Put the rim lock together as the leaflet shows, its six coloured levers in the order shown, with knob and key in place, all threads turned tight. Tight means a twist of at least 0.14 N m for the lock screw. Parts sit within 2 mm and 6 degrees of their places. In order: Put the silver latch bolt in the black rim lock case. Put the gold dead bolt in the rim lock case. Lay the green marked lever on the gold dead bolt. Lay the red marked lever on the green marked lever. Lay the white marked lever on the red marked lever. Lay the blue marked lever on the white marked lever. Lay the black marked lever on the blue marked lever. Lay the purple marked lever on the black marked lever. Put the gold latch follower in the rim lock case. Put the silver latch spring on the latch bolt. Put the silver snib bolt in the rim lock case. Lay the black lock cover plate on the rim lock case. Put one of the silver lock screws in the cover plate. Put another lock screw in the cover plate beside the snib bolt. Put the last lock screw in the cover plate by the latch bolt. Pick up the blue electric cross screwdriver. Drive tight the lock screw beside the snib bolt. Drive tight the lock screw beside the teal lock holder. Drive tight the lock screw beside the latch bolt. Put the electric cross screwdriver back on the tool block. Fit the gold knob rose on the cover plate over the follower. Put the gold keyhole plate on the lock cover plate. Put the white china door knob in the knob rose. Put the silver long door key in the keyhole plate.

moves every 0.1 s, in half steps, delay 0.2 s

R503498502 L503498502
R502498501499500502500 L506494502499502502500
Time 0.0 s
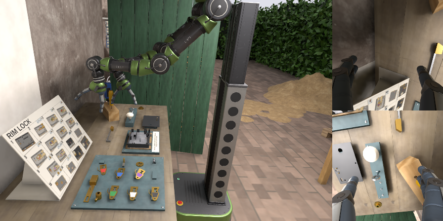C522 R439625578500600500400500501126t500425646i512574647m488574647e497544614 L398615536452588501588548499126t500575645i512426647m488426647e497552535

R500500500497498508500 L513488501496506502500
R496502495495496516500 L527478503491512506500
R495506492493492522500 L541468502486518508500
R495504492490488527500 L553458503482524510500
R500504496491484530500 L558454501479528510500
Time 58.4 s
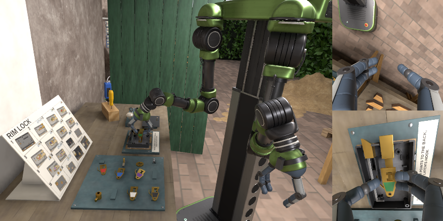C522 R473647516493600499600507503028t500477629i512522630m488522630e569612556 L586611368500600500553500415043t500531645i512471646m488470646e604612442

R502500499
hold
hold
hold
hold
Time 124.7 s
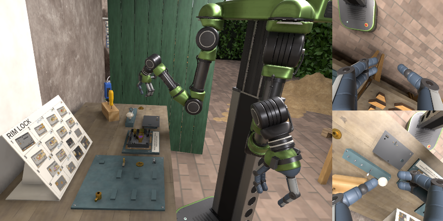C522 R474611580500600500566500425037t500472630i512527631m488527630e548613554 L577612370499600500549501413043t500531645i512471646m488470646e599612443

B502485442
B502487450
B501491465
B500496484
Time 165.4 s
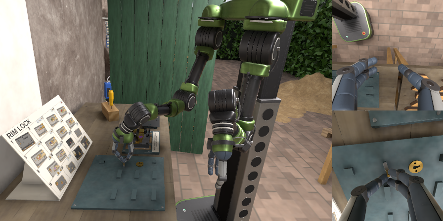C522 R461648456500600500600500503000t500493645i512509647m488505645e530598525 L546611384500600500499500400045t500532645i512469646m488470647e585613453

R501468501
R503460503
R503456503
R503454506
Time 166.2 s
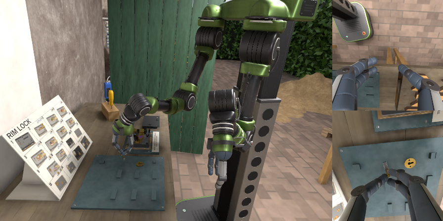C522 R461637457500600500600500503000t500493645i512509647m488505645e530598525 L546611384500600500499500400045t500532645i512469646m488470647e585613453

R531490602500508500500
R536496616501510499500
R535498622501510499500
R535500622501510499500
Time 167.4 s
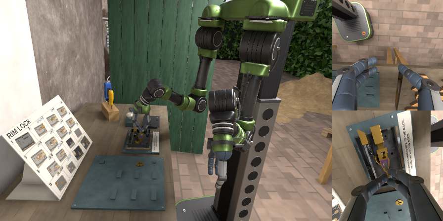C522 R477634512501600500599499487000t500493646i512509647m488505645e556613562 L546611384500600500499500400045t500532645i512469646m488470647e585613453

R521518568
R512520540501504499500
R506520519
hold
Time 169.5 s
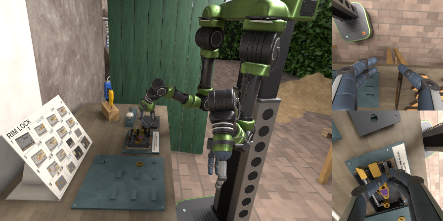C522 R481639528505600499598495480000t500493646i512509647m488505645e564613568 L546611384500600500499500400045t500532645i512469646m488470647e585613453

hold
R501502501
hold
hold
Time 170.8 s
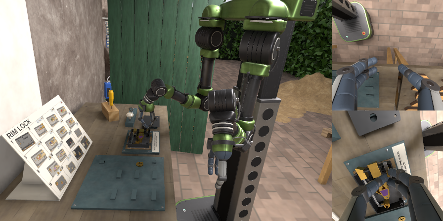C522 R481639528506600498598494480000t500493646i512509647m488505645e564613568 L546611384500600500499500400045t500532645i512469646m488470647e585613453

hold
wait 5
R501498501499500499500
R503498503
R503500503494500497500
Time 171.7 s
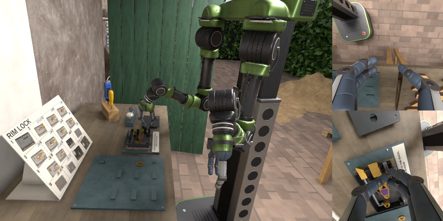C522 R481639528506600498598494480000t500493646i512509647m488505645e564613568 L546611384500600500499500400045t500532645i512469646m488470647e585613453

R503502503493498498500
R503504503
R501506501
R501506501
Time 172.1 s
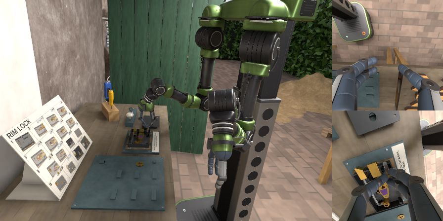C522 R481639528507600495598492481000t500493646i512509647m488505645e564613568 L546611384500600500499500400045t500532645i512469646m488470647e585613453

hold
hold
hold
hold
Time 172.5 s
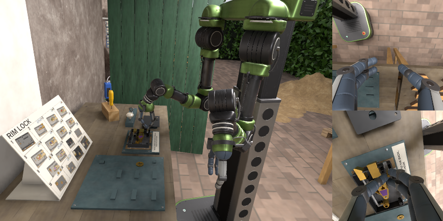C522 R481640528507600495598492481000t500493646i512509647m488505645e565613568 L546611384500600500499500400045t500532645i512469646m488470647e585613453

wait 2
R501502501499500499500
R501504501
R501508501
R501510501
R501512501501500499500
R501512501
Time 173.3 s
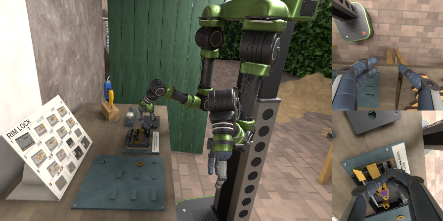C522 R481641528508600494598491481000t500493646i512509647m488505645e565613568 L546611384500600500499500400045t500532645i512469646m488470647e585613453

hold
R501506501
hold
hold
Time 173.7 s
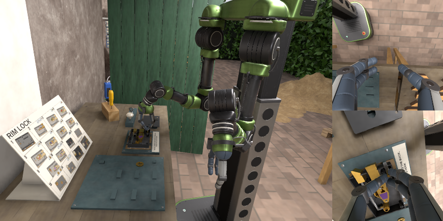C522 R481643528508600495598491481000t500493646i512509647m488505645e565613568 L546611384500600500499500400045t500532645i512469646m488470647e585613453

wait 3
R501502501
R501504501
hold
hold
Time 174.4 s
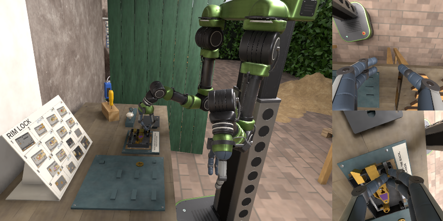C522 R481644528508600495598491481000t500493646i512509647m488505645e565613568 L546611384500600500499500400045t500532645i512469646m488470647e585613453

hold
Rt500501499i500497499
Rt500501500i500499500
Rt500498500i500502500m500502500
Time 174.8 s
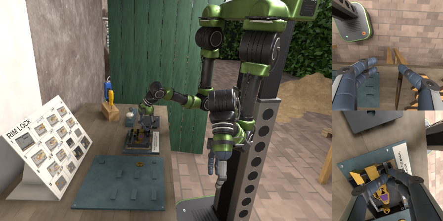C522 R481644528508600495598491481000t500493646i512509647m488505645e565613568 L546611384500600500499500400045t500532645i512469646m488470647e585613453

Rt500497500i500503500m500503500
Rt500495500i500504499m500505500
Rt500490500i500507499m500509501
Rt500489500i500505500
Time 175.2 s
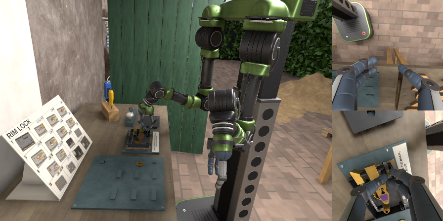C522 R481644528508600495598491481002t500491646i512512647m488507645e565613568 L546611384500600500499500400045t500532645i512469646m488470647e585613453

Rt500490500i500503500m500506501
Rt500493500
Rt500499500i500499500
Rt500502500m500501500
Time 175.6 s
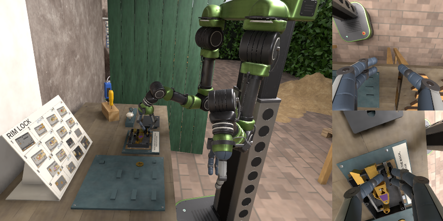C522 R481644528508600495598491481019t500480646i512517647m488515646e565613568 L546611384500600500499500400045t500532645i512469646m488470647e585613453

R503500500t500504500
hold
hold
hold
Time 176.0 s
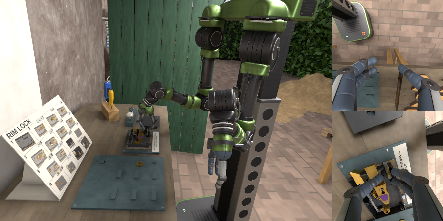C522 R481644528508600495598491481016t500482646i512516647m488516646e565613568 L546611384500600500499500400045t500532645i512469646m488470647e585613453

R501490504
R502478509500502500500
R502464526503510500500
R505454547503518500500
R506450575504528502500
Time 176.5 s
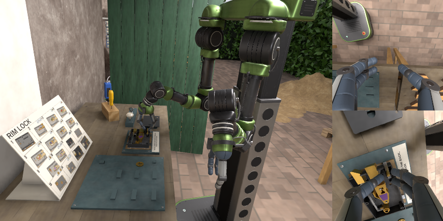C522 R481642529508600495598491480016t500483646i512516647m488516646e565613568 L546611384500600500499500400045t500532645i512469646m488470647e585613453

R508452601504536502500
R509456616504540502500
R508458622504544502500
R508458622507544502500
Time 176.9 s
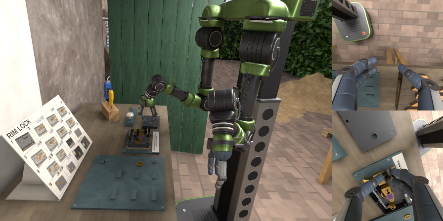C522 R482634542507600496593492464016t500483646i512516647m488516646e567613568 L546611384500600500499500400045t500532645i512469646m488470647e585613453

R510458624507546502500
R510458624507544502500
R510458624506544503500
R510458626506546503500
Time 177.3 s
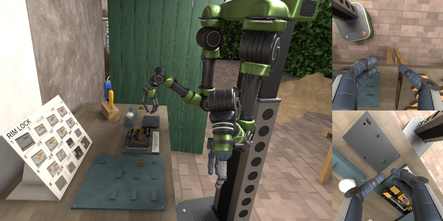C522 R483627563505600497580494441016t500483646i512516647m488516646e568613567 L546611384500600500499500400045t500532645i512469646m488470647e585613453

R510458626506546503500
R508458625504546502500
R508458625504544502500
R509460619504544502500
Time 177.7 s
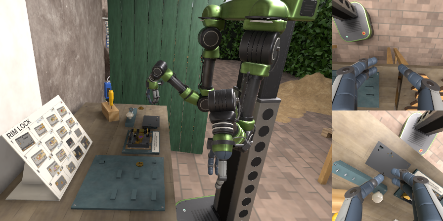C522 R484620584502600498562497421016t500483646i512516647m488516646e563613566 L546611384500600500499500400045t500532645i512469646m488470647e585613453

R508462612504540502500
R507470588504532502500
R507478564504522502500
R505488536503512500500
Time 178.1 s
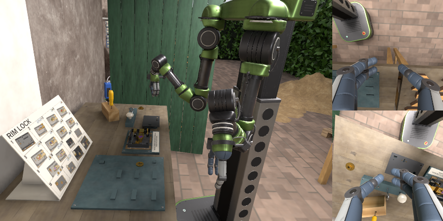C522 R485613604501600499540498408016t500483646i512516647m488516646e554613568 L546611384500600500499500400045t500532645i512469646m488470647e585613453

hold
R501498504
hold
hold
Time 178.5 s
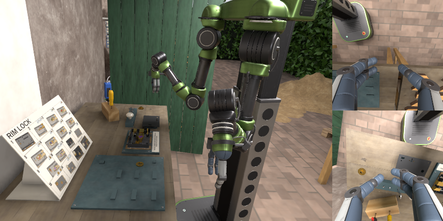C522 R486611610501600500533500406016t500483646i512516647m488516646e551613570 L546611384500600500499500400045t500532645i512469646m488470647e585613453

B500500497
B500499487
B499498472
B499496458
B499495446
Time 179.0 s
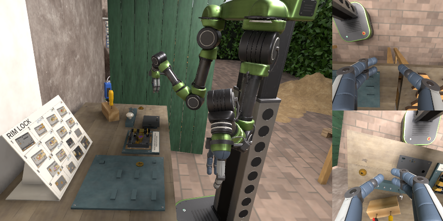C522 R488611613501600500531500405016t500483646i512516647m488516646e554613572 L542611386500600501496501400045t500532645i512469646m488470647e582613454

B499494437
B498494431
B498494428
B498494427
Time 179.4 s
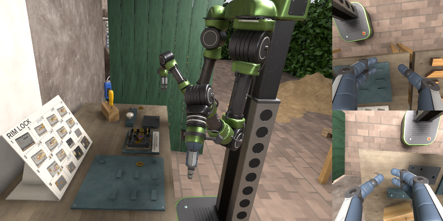C522 R506611632501600500514500401016t500483646i512516647m488516646e564613581 L521611399500600500479500402045t500532645i512469646m488470647e571613460

B499494430
B499495436
B499495445
B499496456
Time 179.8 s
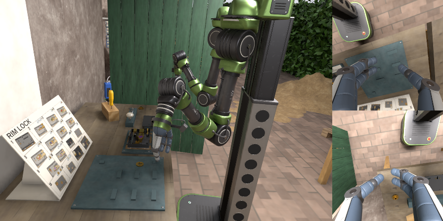C522 R532611651500600500493500400016t500483646i512516647m488516646e578613588 L498611420500600500459500409045t500532645i512469646m488470647e559613468

B499497470
B499499484
hold
hold
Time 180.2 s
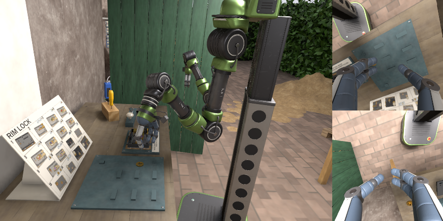C522 R548612659500600499481500402016t500483646i512516647m488516646e585613591 L487611434500600500449500414045t500532645i512469646m488470647e555613473

R501498498
hold
hold
L503498503t500501500i500499500m500498500
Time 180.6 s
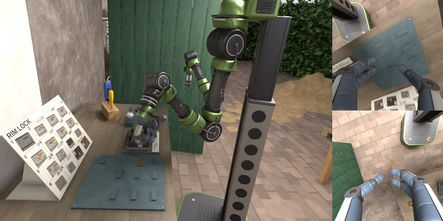C522 R549611658501600500481500402016t500483646i512516647m488516646e585613591 L486611433500600500448500414045t500532645i512469646m488470647e555613473

L502502515500504500500t500509500i500491500m500490500
L502508534500508500500t500518500i500482500m500482500
L501514565500514500500t500524500i500475500m500475500
L499520596500518500500t500527500i500473500m500473500
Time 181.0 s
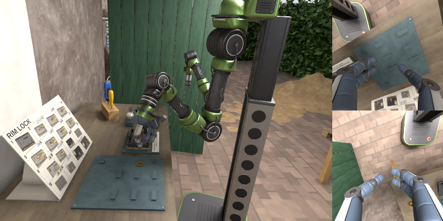C522 R549611659501600500481500402016t500483646i512516647m488516646e585613591 L486611435500600500447500415053t500536645i512465647m488465647e556613474

L499524619500522500500t500521500i500477499m500478499
L501528630502526501500t500515500i500485499m500485499
L501528632502528501500
L500530634502528501500
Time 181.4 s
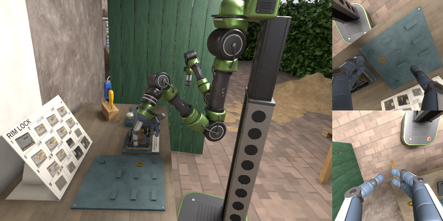C522 R549611659501600500481500402016t500483646i512516647m488516646e585613591 L486615451501600499438500421112t500565646i512435647m488436647e564613477

L500528634502526501500
L500530634502526501500
L499528636502528501500
L499530636502528501500
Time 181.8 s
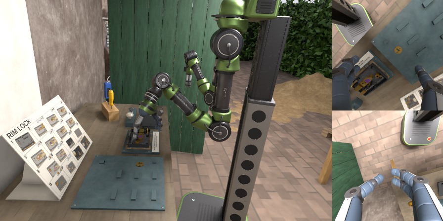C522 R549611659501600500481500402016t500483646i512516647m488516646e585613591 L486620475500600499427500432122t500570646i512431646m488431646e569613475

L499530636502528501500
L499530636502526501500
L498528635502526501500
L499528636503528499500
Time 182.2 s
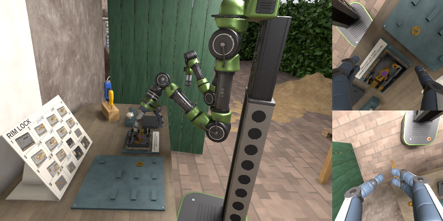C522 R549611659501600500481500402016t500483646i512516647m488516646e585613591 L485625498500600499416499445122t500570646i512431646m488431646e566613474

L498528635503528499500
L498528635503528499500
L498528635502526501500
L499528636502526501500
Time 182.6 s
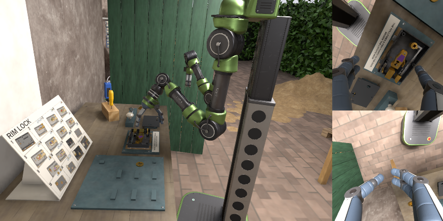C522 R549611659501600500481500402016t500483646i512516647m488516646e585613591 L485630521500600499409500459122t500570646i512431646m488431646e558613479

L499528636502528501500
L498528635503528499500
L498528634503528499500
L498528634504526501500
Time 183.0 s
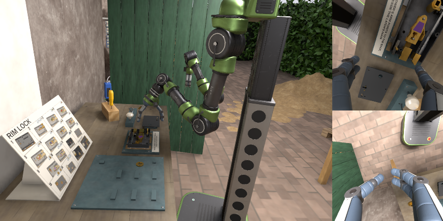C522 R549611659501600500481500402016t500483646i512516647m488516646e585613591 L485635545500600499403500475122t500570646i512431646m488431646e552612489

L499530623504524501500
L500530609502522501500
L498528579502516501500
L499522550502510501500
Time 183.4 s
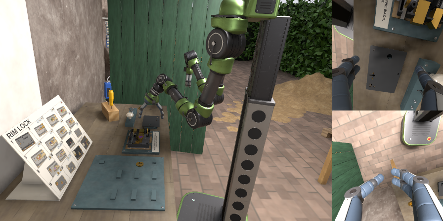C522 R549611659501600500481500402016t500483646i512516647m488516646e585613591 L484641567500600499401500490122t500570646i512431646m488431646e546609501

L500514521
L500506506
hold
hold
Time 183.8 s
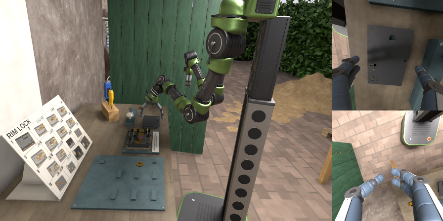C522 R549611659501600500481500402016t500483646i512516647m488516646e585613591 L484645576500600500400500496122t500570646i512431646m488431646e545607505

hold
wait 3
L501498496
L500498494
hold
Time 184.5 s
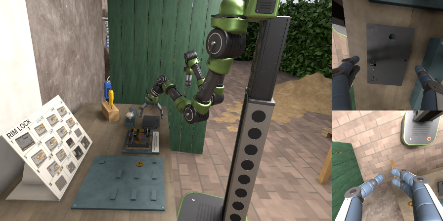C522 R549611659501600500481500402016t500483646i512516647m488516646e585613591 L484645576500600500400500496122t500570646i512431646m488431646e545607504

hold
hold
L501502496500502500500
L501508496
L501518496
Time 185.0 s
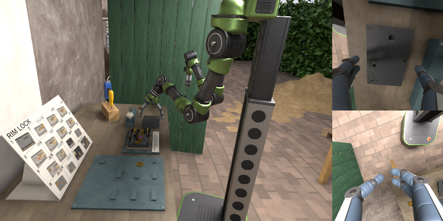C522 R549611659501600500481500402016t500483646i512516647m488516646e585613591 L484645576500600500400500496122t500570646i512431646m488431646e545607504

L503528497500502500500
L503532497
L503532497
L501524498
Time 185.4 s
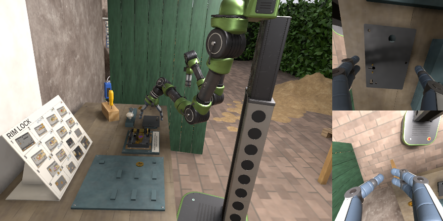C522 R549611659501600500481500402016t500483646i512516647m488516646e585613591 L484649576500600500400500497122t500570646i512431646m488431646e546608503

L501516498
hold
hold
hold
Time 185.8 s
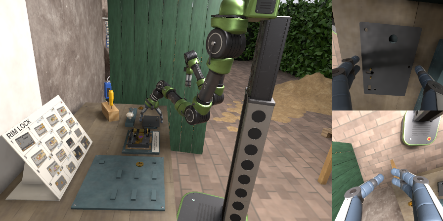C522 R549611659501600500481500402016t500483646i512516647m488516646e585613591 L484653576500600500400500497122t500570646i512431646m488431646e546608503

Lt500495500i500506500m500505500
hold
Li500506500m500505500
Lt500496500i500505500m500505500
Lt500496500i500506500m500505500
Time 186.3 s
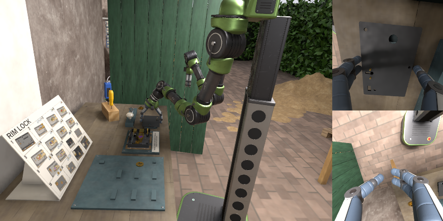C522 R549611659501600500481500402016t500483646i512516647m488516646e585613591 L484653576500600500400500497112t500565646i512437646m488436647e546608503

Lt500496500i500501500m500505500
Lt500499500i500501500m500501500
Lt500489502i500509502m500508502
Lt500477502i500519502m500517502
Lt500468501i500525502m500524502
hold
Lt500469500i500526501m500525501
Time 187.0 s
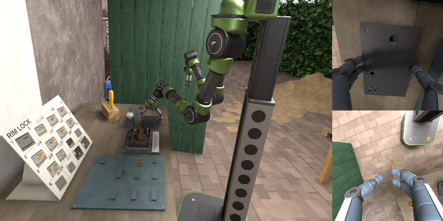C522 R549611659501600500481500402016t500483646i512516647m488516646e585613591 L484653576500600500400500497104t500561646i512440647m488440647e546608503

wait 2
L501492498
L501482498
L501464498
L501448496
L499438483
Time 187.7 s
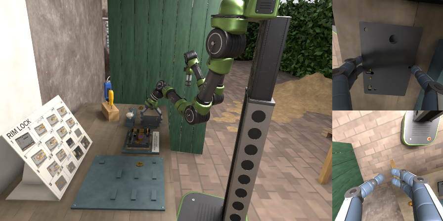C522 R549612659501600500481500402016t500483646i512516647m488516646e585613591 L484651576500600500400500497104t500561646i512440647m488440647e546608503

L494440467
L484452436
L478466409
L471478384
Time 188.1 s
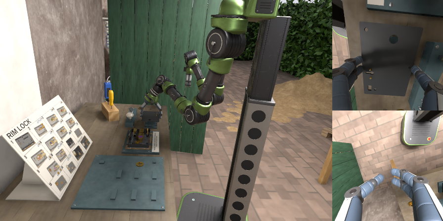C522 R549611659501600500481500402016t500483646i512516647m488516646e585613591 L482641571500600500400500497104t500561646i512440647m488440647e546608501

L468484373
L468488368
L468492373500500500500
L472498387
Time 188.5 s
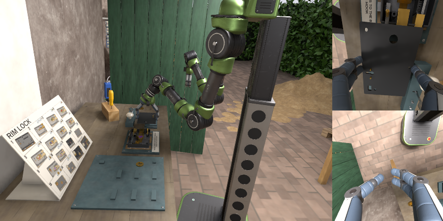C522 R549611659501600500481500402016t500483646i512516647m488516646e585613591 L477639551500600500400500497104t500561646i512440647m488440647e549611490

L478504409
L486508439
L494510467
L498506487
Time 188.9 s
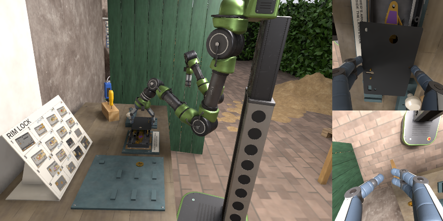C522 R549611659501600500481500402016t500483646i512516647m488516646e585613591 L473639534500600500400500497104t500561646i512440647m488440647e553613483

hold
hold
hold
hold
